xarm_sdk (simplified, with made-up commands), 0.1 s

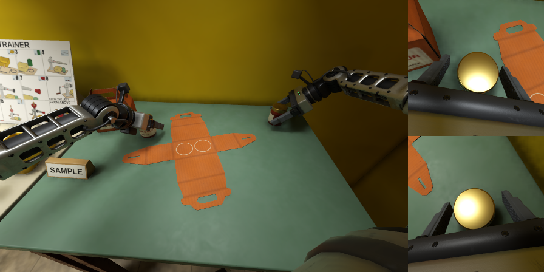R 484 -498 838, 44 51 -74, 76 -65 0, 90. L 621 -42 838, 53 -46 -71, -65 -76 0, 90. Base. Head -24 42. Camera 117 -34 1196, 68 -30 -67, -41 -91 0
right.set_servo_cartesian([483.7, -498.2, 837.8, -179.9, -42.1, 49.2])
right.set_gripper_position(695)
left.set_servo_cartesian([621.4, -41.7, 838.2, -180.0, -44.8, -40.9])
left.set_gripper_position(695)
base.move(0.0, 0.0, 0.0)
head.move(-24.1, 41.9)

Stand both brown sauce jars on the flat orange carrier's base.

right.set_servo_cartesian([484.9, -496.7, 836.7, -180.0, -42.1, 49.3])
left.set_servo_cartesian([622.8, -42.5, 836.3, -179.9, -44.9, -40.9])
base.move(-0.2, 0.0, 0.0)
